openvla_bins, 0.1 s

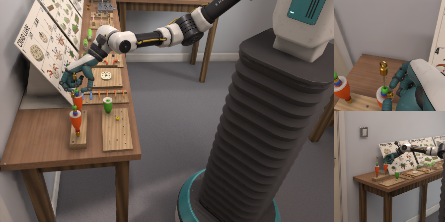R -300 -58 939, -1 100 7, -99 0 -15, 10, tips 18 29 106, 17 66 108, 7 44 74, -10 40 67, -22 39 60. Base. Camera 691, 10 -78 -62

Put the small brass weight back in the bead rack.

128 128 128 128 128 128 8 128 128 128 128 128 128 128 128 128 128 128 128 128 128 128 128 128 128
